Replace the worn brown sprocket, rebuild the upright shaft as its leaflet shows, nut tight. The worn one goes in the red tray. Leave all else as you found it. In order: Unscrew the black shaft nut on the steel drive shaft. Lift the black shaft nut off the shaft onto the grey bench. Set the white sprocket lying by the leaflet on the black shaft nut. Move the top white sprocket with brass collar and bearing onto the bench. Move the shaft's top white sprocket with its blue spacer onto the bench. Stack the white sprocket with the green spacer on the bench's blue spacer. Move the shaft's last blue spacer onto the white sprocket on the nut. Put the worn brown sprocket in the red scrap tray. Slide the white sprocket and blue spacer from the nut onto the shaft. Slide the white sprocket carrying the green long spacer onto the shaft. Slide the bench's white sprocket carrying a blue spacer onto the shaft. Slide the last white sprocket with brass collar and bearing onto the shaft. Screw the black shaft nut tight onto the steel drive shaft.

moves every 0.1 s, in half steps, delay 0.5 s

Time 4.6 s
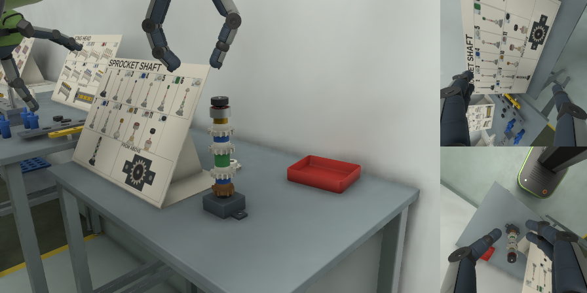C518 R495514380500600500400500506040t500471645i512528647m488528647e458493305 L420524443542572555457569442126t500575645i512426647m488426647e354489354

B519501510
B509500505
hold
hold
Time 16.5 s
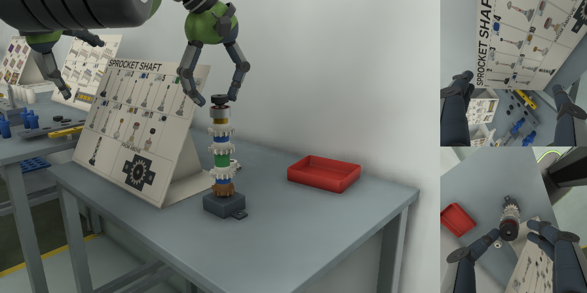C518 R499534414500600500406500466045t500467646i512530647m488530646e476491323 L424525471535572560464569438126t500575645i512426647m488426647e367489375

R526502429t500510498
R551500457
R560500490t500498501
R548500527t500496501
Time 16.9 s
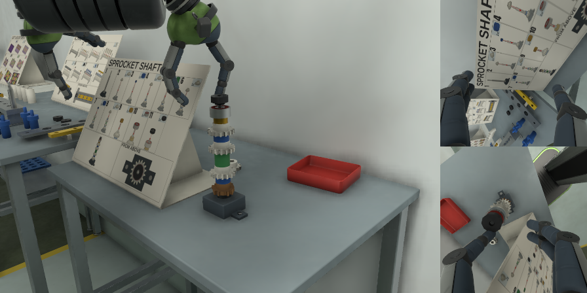C518 R491533416500600501406501465052t500461646i512530647m488530646e479491324 L424525471535572560464569438126t500575645i512426647m488426647e367489375

R530498549t500495501
R501498558t500496501
R475498560t500496501
R452500540
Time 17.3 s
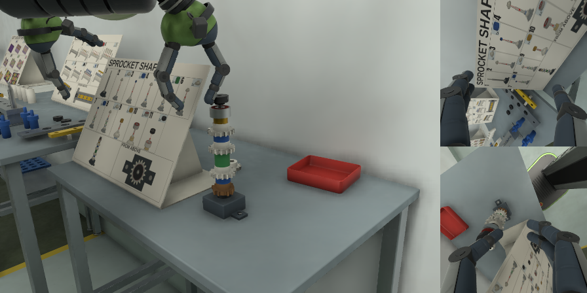C518 R492533406500600500406500465039t500474644i512530647m488530646e479489315 L423524470535572560464570438126t500575645i512426647m488426647e367489375

R439500513t500505499
R443498478t500507499
R453498452t500509499
R462498451t500511499
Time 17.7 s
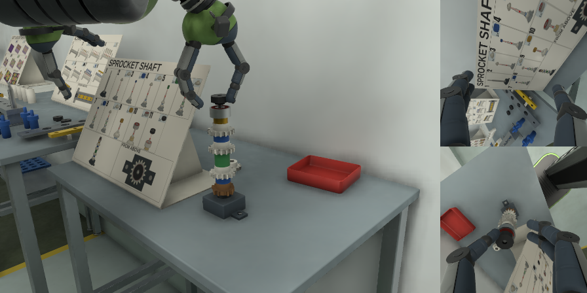C518 R499533410500600500406500467046t500466646i512530647m488530646e476490320 L424524470535572560464569438126t500575645i512426647m488426647e368489375

R471500467t500508499
R493500513
R519500547t500498500
R549500556
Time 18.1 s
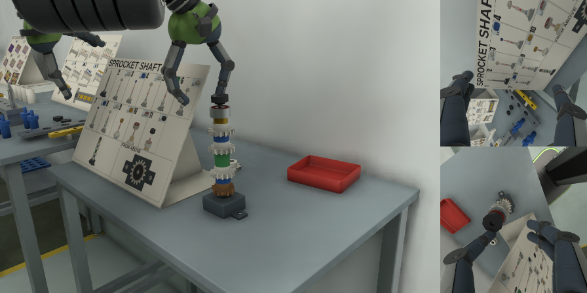C518 R491533416500600501406501466051t500462646i512530647m488530646e479491324 L424525471535572560464569438126t500575645i512426647m488426647e367489375

R569500541
R576500503t500498500
R571500472
R549498464
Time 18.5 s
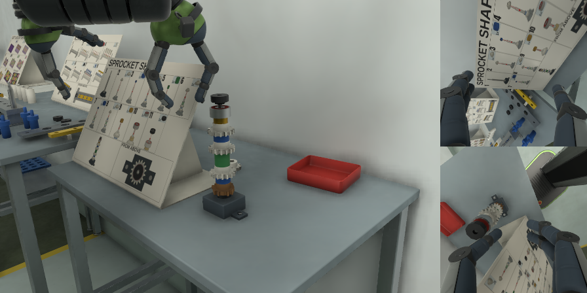C518 R486533411500600500406501466041t500472645i512530647m488530646e481490321 L423524470535572560464570438126t500575645i512426647m488426647e367489375

hold
hold
hold
hold
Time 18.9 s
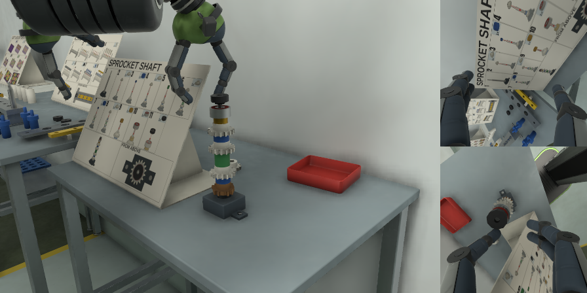C518 R496533418500600500406499466043t500470645i512530647m488530646e477492327 L424525471535572560464569438126t500575645i512426647m488426647e367489375

hold
R499500498
Rt500508500i500491500m500492500
R499502498t500512500i500488500m500488500
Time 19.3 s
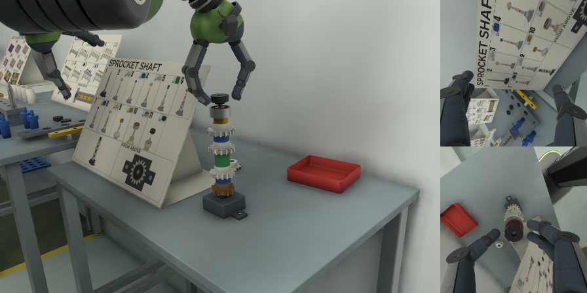C518 R502533414500600500406500466044t500469645i512530647m488530646e475491323 L424524470535572560464570438126t500575645i512426647m488426647e367489375

hold
Rt500507498i500494498m500495499
Rt500516494i500487496m500488496
Rt500523489i500482493m500481493
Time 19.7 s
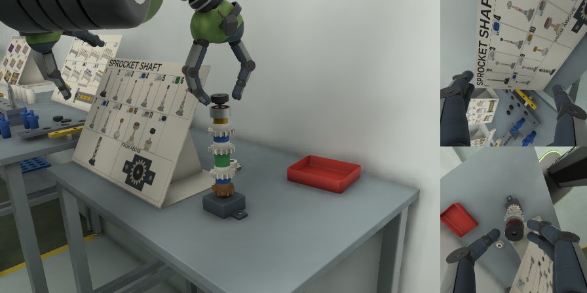C518 R502533414500600500406500466044t500469645i512530647m488530646e475491323 L423525471535572560464569438126t500575645i512426647m488426647e367489375

Rt500521490i500484494m500482493
Rt500519492i500486495m500483494
Rt500517494i500488496m500484495
Rt500513496i500491497m500487496
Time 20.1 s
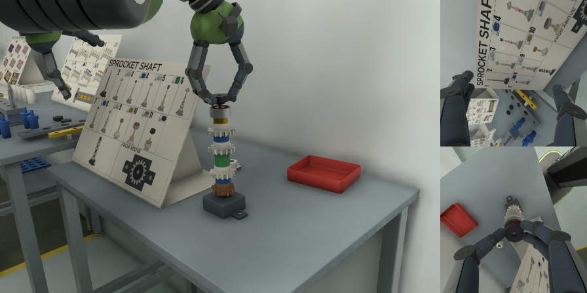C518 R502534414500600500406500466024t500479645i512519647m488521647e475491323 L424524470535572560464569438126t500575645i512426647m488426647e367489375

R498498501500492500500
R498498501500476500500
R498498501500464500500t500515495i500490497
R498498501502454499500t500513495i500491497m500488496
R498498501502452499500t500515494i500490496m500487495
R498498501502450499500t500517493i500488496m500485495
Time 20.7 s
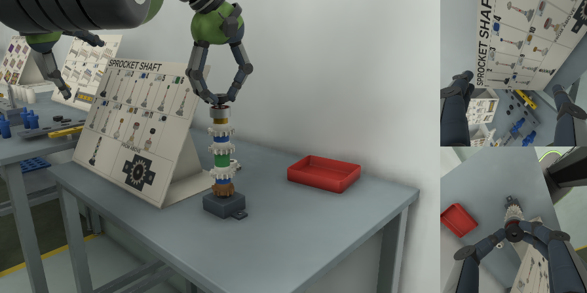C518 R502534414500600500406500466021t500480644i512517646m488520646e475491323 L424524470535572560464569438126t500575645i512426647m488426647e367489375

R498498501500450500500t500515494i500490496m500486495
R498498501500450500500t500513495i500491497m500487496
R498498501500452500500t500515494i500489496m500486495
R497498499502452499500t500517493i500488495m500484494
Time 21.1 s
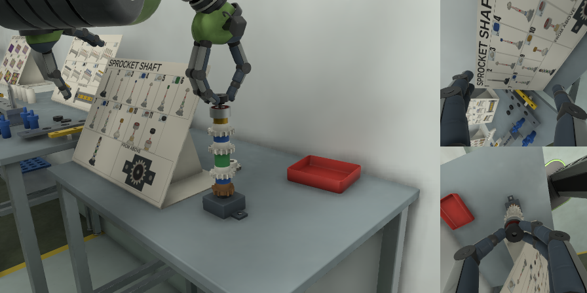C518 R502534414500600500415500448021t500480644i512517646m488520646e474490321 L424524470535572560464569438126t500575645i512426647m488426647e367489375

R497494499502460499500t500512496i500492497m500488496
R497484499502474499500t500513496i500491497m500487496
R501470496500488500500
R508458491500500500500
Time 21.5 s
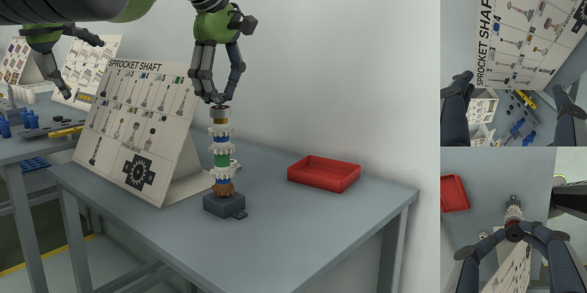C518 R502534414500600500432500426021t500480644i512517646m488520646e472490318 L424525470535572560464569438126t500575645i512426647m488426647e367489375

R521468481500510500500i500492498m500488496
R540500469500522500500t500512496
R557538461500530500500
R567572460500534500500
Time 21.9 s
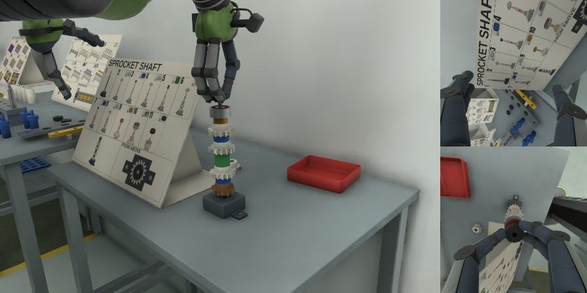C518 R502532414500600500449500414021t500480644i512517646m488520646e470489317 L424525470535572560464569438126t500575645i512426647m488426647e367489375

R571594467500534500500
R570608476499532498500
R566616490499530498500t500515494i500490496m500486495
R561622500499526498500t500516494i500488496m500484495
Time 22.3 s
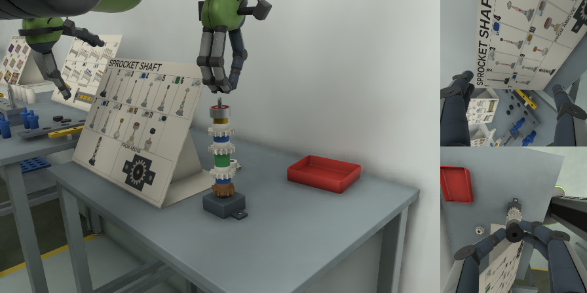C518 R506529411500600500443500418021t500480644i512517646m488520646e468489317 L423525471535572560464569438126t500575645i512426647m488426647e367489375

R559624509499524498500
R556626512500522500500
R553620515502520499500
R548612514501518497500
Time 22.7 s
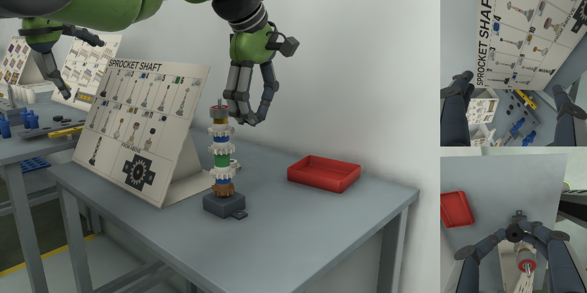C518 R517544406500600500429500430021t500480644i512517646m488520646e463488318 L423524470535572560464569438126t500575645i512426647m488426647e367489375

R539592511501514497500
R528568508499510498500
R516542505t500514494i500490496m500485494
R507520502500504500500
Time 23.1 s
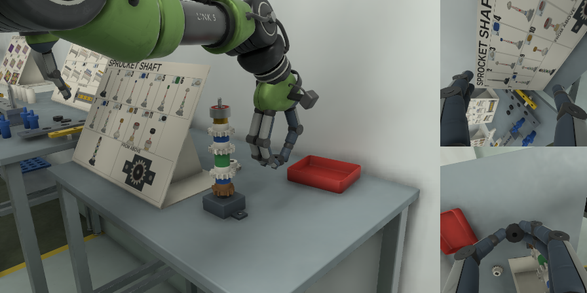C518 R527564408499600500420499440021t500481644i512517646m488520646e465491326 L423525471535572560464569438126t500575645i512426647m488426647e367489375

Rt500512496i500492497m500487495
Rt500510497i500494498m500489496
Rt500511497i500493498m500488496
Rt500512496i500492497
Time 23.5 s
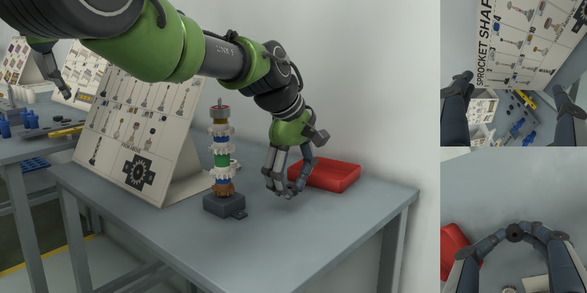C518 R533579410500600500416500446021t500481644i512517646m488520646e470493335 L424525471535572560464569438126t500575645i512426647m488426647e367489375

R499502498
R499512498
R501522497
R501530497
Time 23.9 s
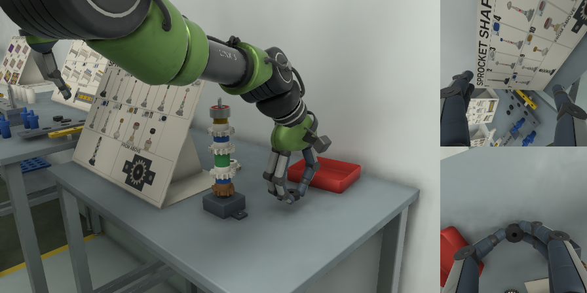C518 R534581410500600500415500447021t500480644i512517646m488520646e471493336 L424525471535572560464569438126t500575645i512426647m488426647e367489375

R499530498
R499522498
hold
hold
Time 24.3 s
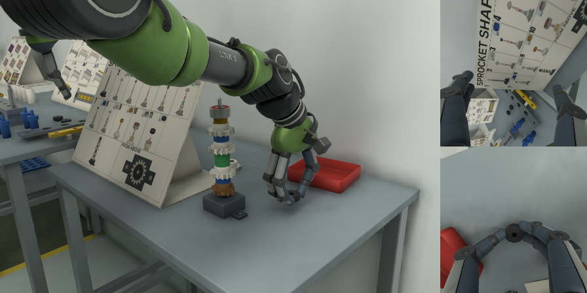C518 R534582410500600500415500447021t500480644i512517646m488520646e471493336 L424525471535572560464569438126t500575645i512426647m488426647e367489375

hold
hold
hold
Rt500509497i500495498m500491497
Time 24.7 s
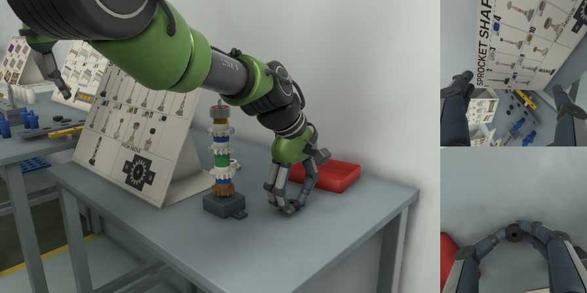C518 R534586410500600500415500447021t500480644i512517646m488520646e473493338 L424525471535572560464569438126t500575645i512426647m488426647e367489375

R499498498t500503499i500498499m500497499
Rt500499500i500501500m500501500
Rt500498500i500502500m500502500
Rt500497500i500503500m500503500
Rt500496500i500504500m500504500
Rt500494500i500508500m500505500
hold
Rt500498501i500505501m500502500
R500490500t500499501
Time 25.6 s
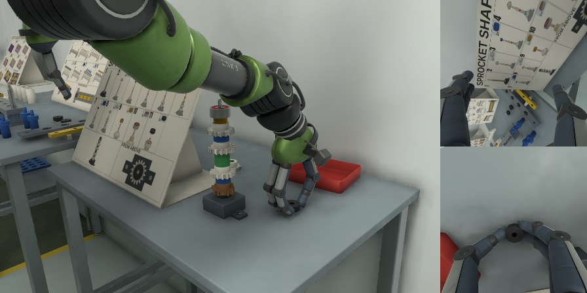C518 R534586410500600500415500447025t500478645i512519646m488522646e473493338 L424525471535572560464569438126t500575645i512426647m488426647e367489375

R500476500
R500460506500512500500
R500448519500530500500
R499452532500552500500
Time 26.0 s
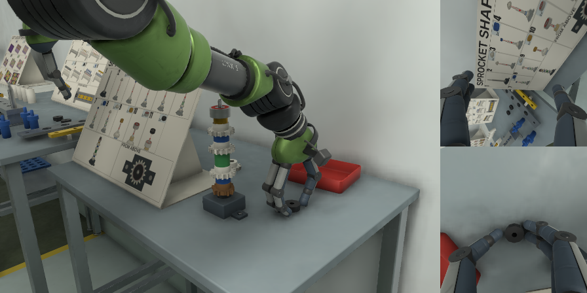C518 R534586410500600500415500447037t500472645i512525646m488526646e473493338 L424525471535572560464569438126t500575645i512426647m488426647e367489375

R500464542500566500500
R502476546500576500500
R500482548500580500500
R498486547500582500500
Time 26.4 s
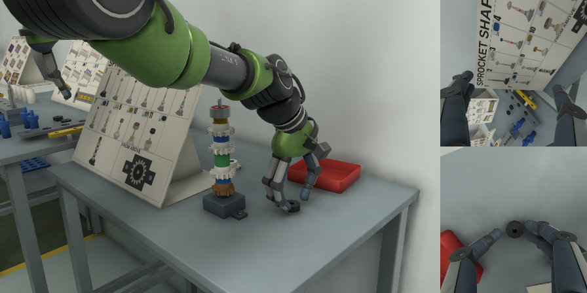C518 R534582410500600500413500450038t500472646i512527647m488527646e472493337 L424525471535572560464569438126t500575645i512426647m488426647e367489375

R497488545500582500500
R495490544500584500500
R492490542498584501500
R492492542498582501500
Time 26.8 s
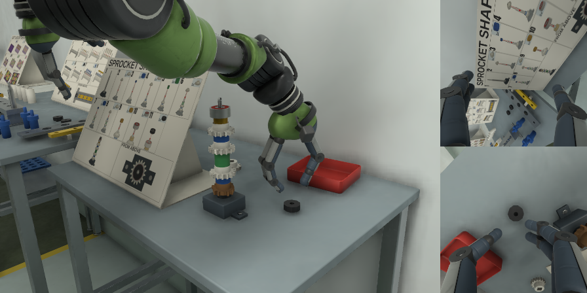C518 R534577417499600500401499484038t500472646i512527647m488527646e476494341 L424525471535572560464569438126t500575645i512426647m488426647e367489375

R492492540500582500500
R492492540500582500500
R491492538500582500500
R489492539501582502500
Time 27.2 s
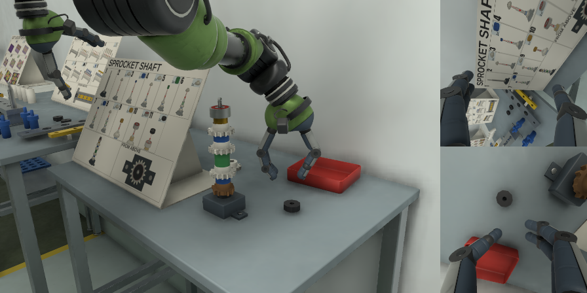C518 R533575424499600501405499530038t500472646i512527647m488527646e481493353 L424525471535572560464569438126t500575645i512426647m488426647e367489375

R489494539501582502500
R489494539501582502500
R489494537498582501500
R489494537498582501500
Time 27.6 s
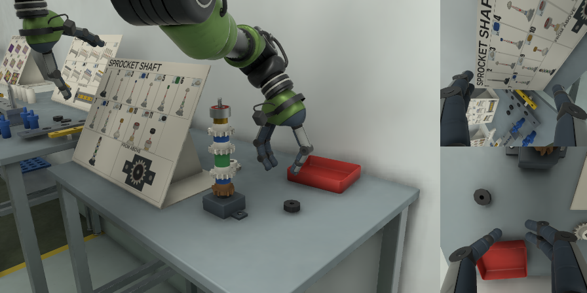C518 R532574431500600501428499569038t500472646i512527647m488527646e487491366 L424525471535572560464569438126t500575645i512426647m488426647e367489375

R489496537500582500500
R489496537500582500500
R488496535501582502500
R486496536501582502500
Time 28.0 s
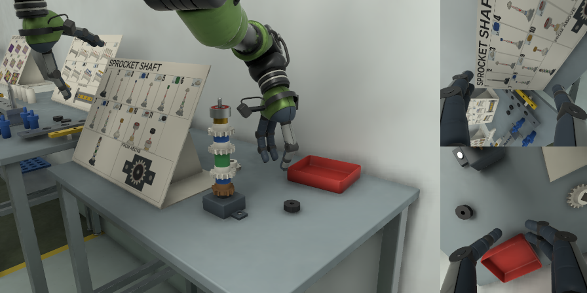C518 R530574438500600502467498594038t500472646i512527647m488527646e492487378 L424525471535572560464569438126t500575645i512426647m488426647e367489375

R485496534501582502500
R484498534500582500500
R482498535500582500500
R480500536500584500500
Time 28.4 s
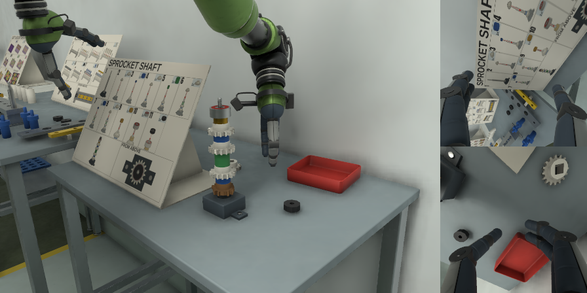C518 R528573444501600502512498599038t500472646i512527647m488527646e497481388 L424525471535572560464569438126t500575645i512426647m488426647e367489375

R479500534501584502500
R476502531501582502500
R474502531501582502500
R470504532501582502500
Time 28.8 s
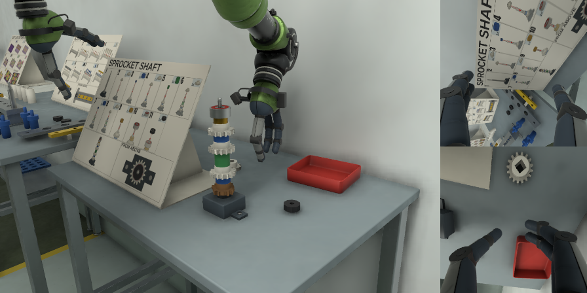C518 R526573450502600501555498584038t500472646i512527647m488527646e502475395 L424525471535572560464569438126t500575645i512426647m488426647e367489375

R468506531503582501500
R463510530503582501500
R460512527503582501500
R455514529503582501500
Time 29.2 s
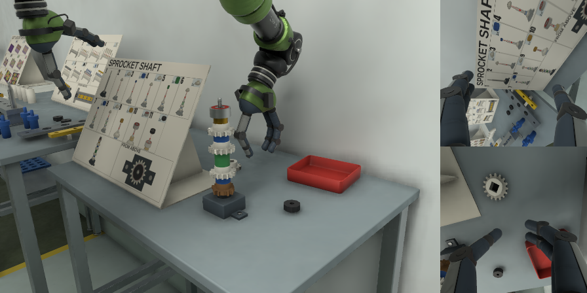C518 R523574456502600500587498550038t500472646i512527647m488527646e504472398 L424525471535572560464569438126t500575645i512426647m488426647e367489375

R449518524503582501500
R450518520503572501500
R456516514503556501500
R468510510503536501500
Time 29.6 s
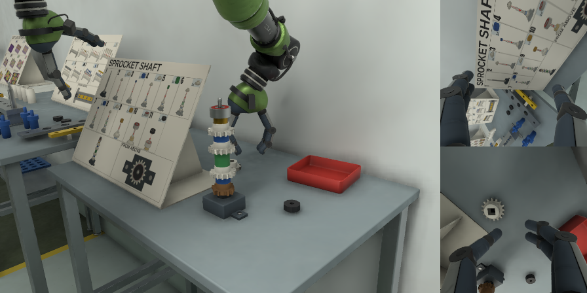C518 R517575461502600500600498506038t500472646i512527647m488527646e502475396 L424525471535572560464569438126t500575645i512426647m488426647e367489375

R482506503503520501500
hold
hold
hold
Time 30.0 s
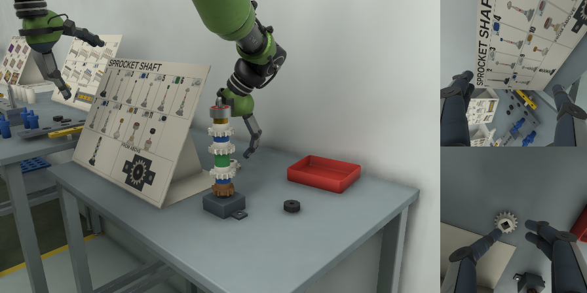C518 R510578466501600499593499463038t500472646i512527647m488527646e497480390 L423525471535572560464569438126t500575645i512426647m488426647e367489375

hold
R501508502500510500500
R501518504500518500500
R501528504
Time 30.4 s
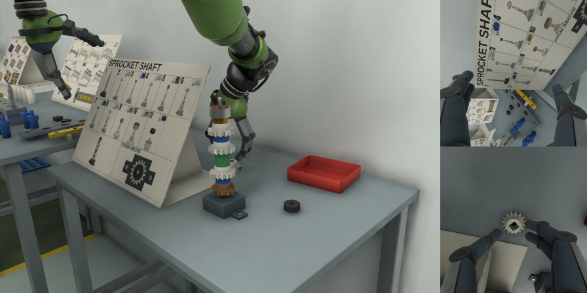C518 R507579467500600500588500452038t500472646i512527647m488527646e494482388 L423525471535572560464569438126t500575645i512426647m488426647e367489375

R501530502500510500500
R500522500
hold
hold
hold
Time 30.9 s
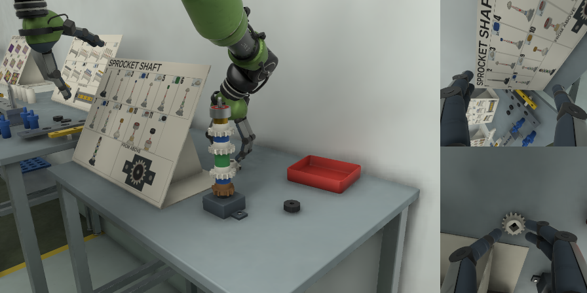C518 R507580467500600500586500448038t500472646i512527647m488527646e495482388 L423525471535572560464569438126t500575645i512426647m488426647e367489375

hold
hold
hold
R502498499t500509500i500491500m500492500
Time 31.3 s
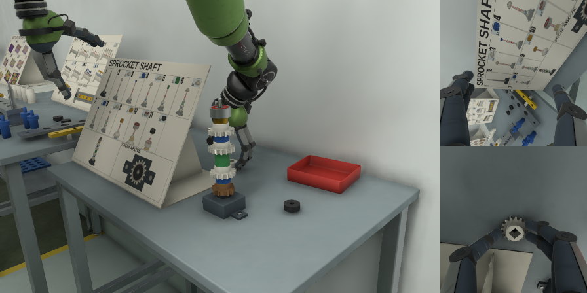C518 R507585467500600500583500445038t500472646i512527647m488527646e496479392 L424525471535572560464569438126t500575645i512426647m488426647e367489375

Rt500504499i500497499m500498500
Rt500513496i500490497m500490498
Rt500522491i500483494m500482494
Rt500529486i500477491m500476491
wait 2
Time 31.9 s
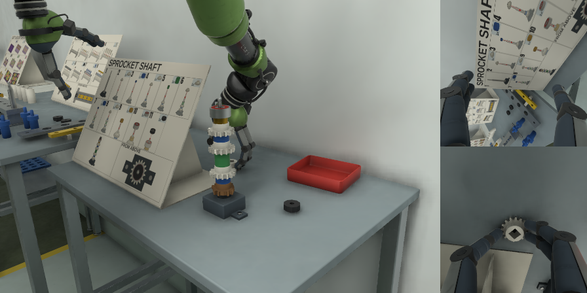C518 R507585467500600500583500445032t500475646i512524647m488524647e496479392 L423525471535572560464569438126t500575645i512426647m488426647e367489375

R499496498
R501486496
R502472493500498500500
R514458479499488496500
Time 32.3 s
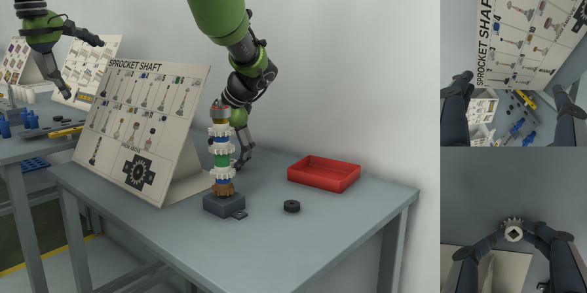C518 R507585467500600500583500445027t500478644i512522646m488523646e496479392 L423525471535572560464569438126t500575645i512426647m488426647e367489375

R529448459496474495500
R552450433495456489500
R569458411493442485500
R576468403493432483500
R576474403495428483500
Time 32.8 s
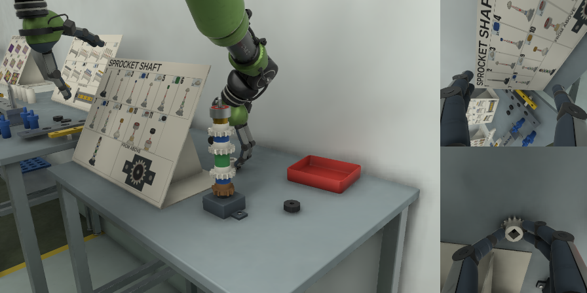C518 R508583467500600500583500445027t500478644i512523646m488523647e495480390 L424525471535572560464569438126t500575645i512426647m488426647e367489375

R572478408495424483500
R564482417497422484500
R555486428498422486500
R547490437499420490500
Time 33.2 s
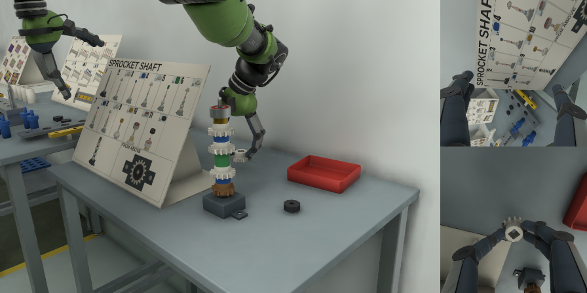C518 R514575459505600499593495463027t500478644i512523646m488524647e494485381 L423525471535572560464569438126t500575645i512426647m488426647e367489375

R540494448500418492500
R534498456500418494500
R525502467501418496500
R521504473499418496500
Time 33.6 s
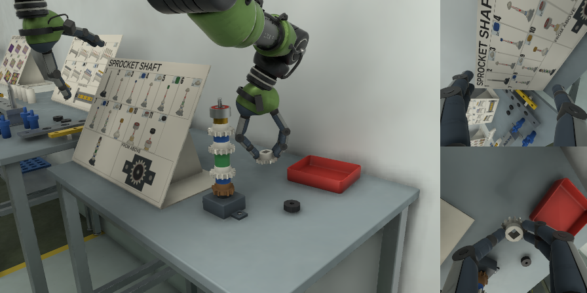C518 R527572444515599502599485503027t500478644i512523646m488524647e494488373 L424525471535572560464569438126t500575645i512426647m488426647e367489375

R514506477497418499500
R509506474496418501500
R505506469494418502500
R501504464492418502500
